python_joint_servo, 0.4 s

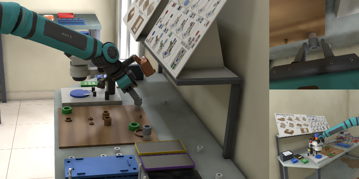R joints -7 5 110 -27 35 45, 797 38 48, 55 -19 -81, 32 95 0, 42. Camera 51 -1216 637, 47 81 -35, 87 -49 4
arm.servo_j([-0.130, 0.094, 1.921, -0.473, 0.604, 0.778])
arm.gripper.move(0.042)

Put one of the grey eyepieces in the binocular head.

arm.servo_j([-0.132, 0.094, 1.923, -0.489, 0.603, 0.790])
arm.gripper.move(0.020)
